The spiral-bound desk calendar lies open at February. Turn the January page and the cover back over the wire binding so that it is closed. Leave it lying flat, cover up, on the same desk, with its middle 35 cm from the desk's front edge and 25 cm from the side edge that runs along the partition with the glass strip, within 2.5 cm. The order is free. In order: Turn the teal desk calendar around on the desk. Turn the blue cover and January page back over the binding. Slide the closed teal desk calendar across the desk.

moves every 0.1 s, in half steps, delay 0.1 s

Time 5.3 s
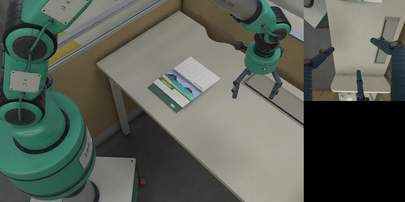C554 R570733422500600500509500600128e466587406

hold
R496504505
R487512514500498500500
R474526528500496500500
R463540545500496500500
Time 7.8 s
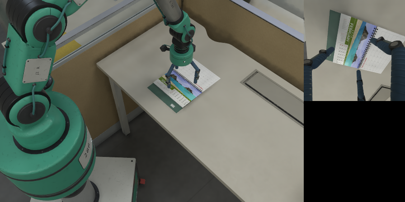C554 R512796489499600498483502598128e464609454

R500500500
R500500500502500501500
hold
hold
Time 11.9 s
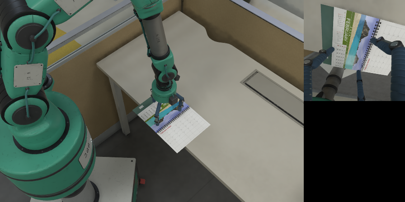C554 R492802447495600502599505509128e467604432

R504472403498496525500
R504478397499496528500
R503486394499494528500
R502496392499494528500
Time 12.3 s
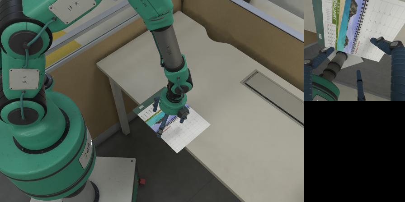C554 R492795427478597502597522513128e471601416

R501504393497494527500
R501508395498494525500
R501508413497496521500
R502508437497498516500
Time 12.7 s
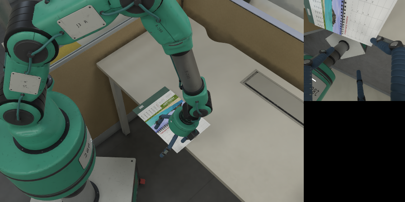C554 R493795403459591502590540517128e480607400

R500504465498498510500
R502502486
R500500496497498501500
hold
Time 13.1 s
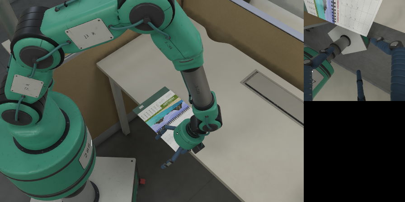C554 R493796395452588501586547518128e485611394

hold
R499508502
R498524504
R496538505
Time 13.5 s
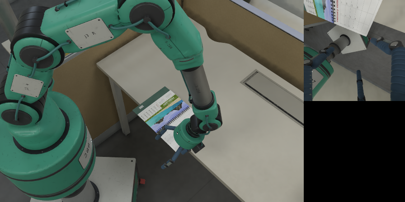C554 R493797395452588500586547518128e485612394

R495544507
R492540508498498499500
R491532511
R488516512498500499500
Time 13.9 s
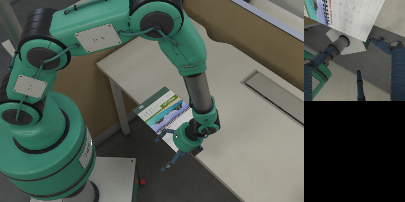C554 R492806396451587499586548518128e490619396

R491498511
R492480512
R494470508498500499500
R494460508
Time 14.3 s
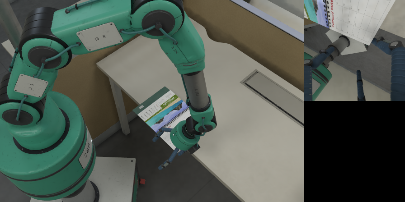C554 R490806399452588498586548518128e489619398

R495452511
R495442517498500499500
R492436527496498500500
R490432542495498502500
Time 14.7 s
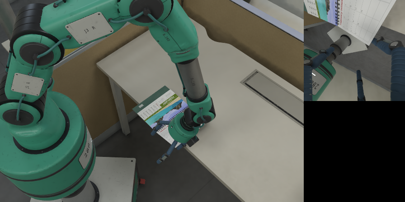C554 R489796401453588497587547517128e482609401

R486434555493498501500
R485446568493498497500
R480458581492498492500
R479476587495498487500
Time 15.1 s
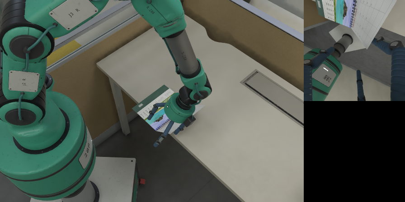C554 R486782413454589491587546516128e471598411

R477492591497498481500
R481508588499498478500
R485520583503500479500
R494530574507500479500
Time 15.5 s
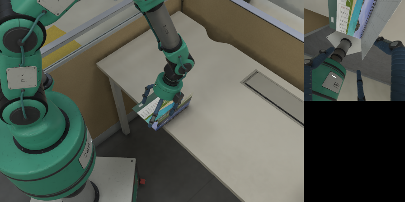C554 R481779432467594486593534516128e459592424

R508536561510500478500
R521540546512500479500
R532542536513502482500
R537540530513502482500
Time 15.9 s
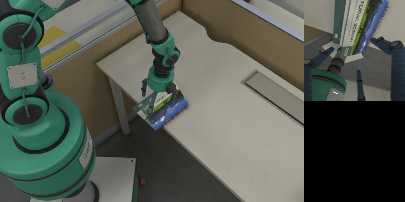C554 R483787446483598491597519518128e456594432

R539536526513500482500
R534534522512500483500
R529530517510500487500
R519520511506500492500
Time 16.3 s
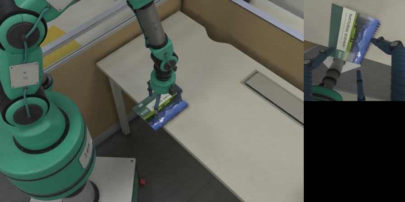C554 R490795452495600499598506518128e459599435

hold
hold
hold
R503504499501500498500
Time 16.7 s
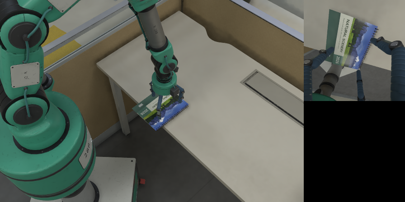C554 R492797454498600501598502518128e461601435

R504518502
R503532503
R503544503
R502546501
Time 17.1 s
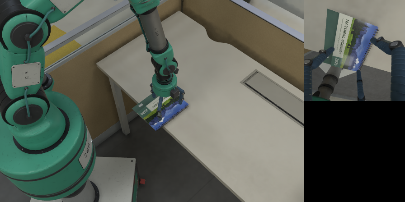C554 R493801454499600501598501518128e463604437

R502538501
R501524503
R502510510
R505510524
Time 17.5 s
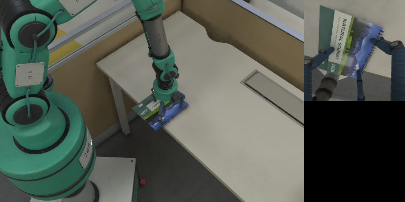C554 R494809455499600501598501518128e468611440

R511508544
R516508562
R521508581
R523508596
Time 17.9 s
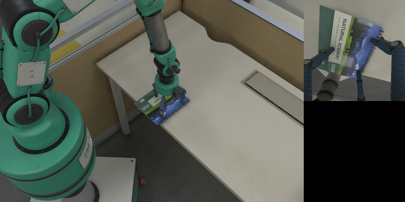C554 R496809463499600501598501518128e467612444

R525508601
R525508601
R525508601
R524508603
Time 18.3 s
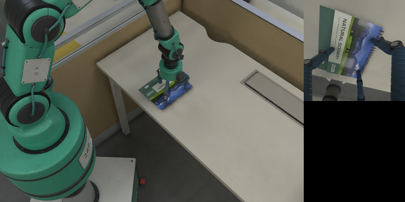C554 R502809484499600501598501518128e466616456

R526510604
R525508601
R525508601
R525508601
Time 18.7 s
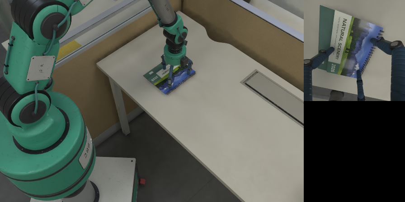C554 R508809506499600501598501518128e465621466

R525510601
R524510598
R521510586
R517508571
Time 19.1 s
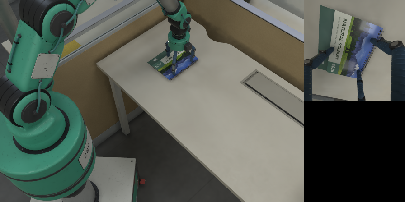C554 R513809528499600501598501518128e464629476

R510508551
R507508534
hold
R499508506
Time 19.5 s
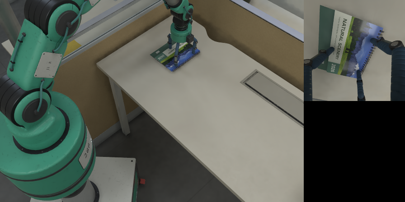C554 R516809539499600501598501518128e464634481

hold
hold
R499494502
R497478501
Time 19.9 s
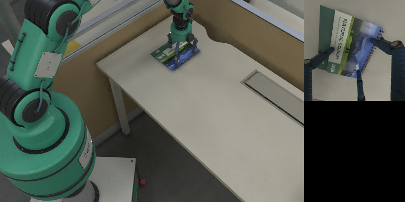C554 R516809540499600501598501518128e464634481

R498448499
R495426496
R487418485
R477416477
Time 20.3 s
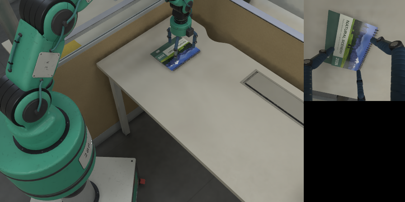C554 R515797539499600502598501518128e461626478

R470420469
R467428466
R473448473
R484466482
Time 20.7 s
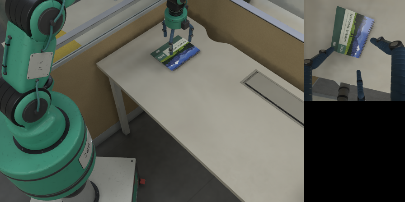C554 R509780533500600502598500518128e454611470

R492486492
hold
R500500500
hold
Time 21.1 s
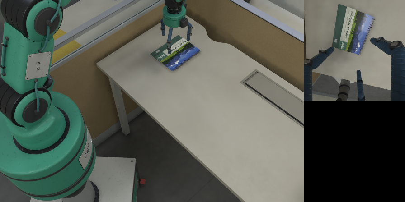C554 R508777531499600502598501518128e451607468

hold
hold
hold
hold
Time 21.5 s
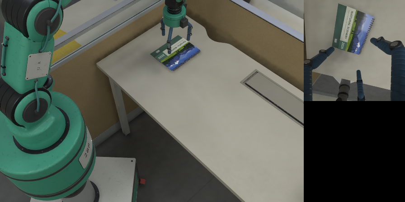C554 R508777531499600501598501518128e452607468

hold
hold
hold
hold
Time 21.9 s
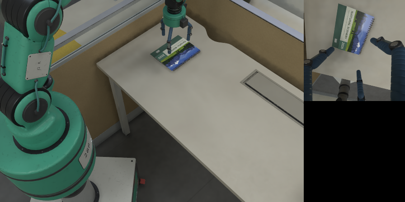C554 R508777531499600501598501518128e452607468

done
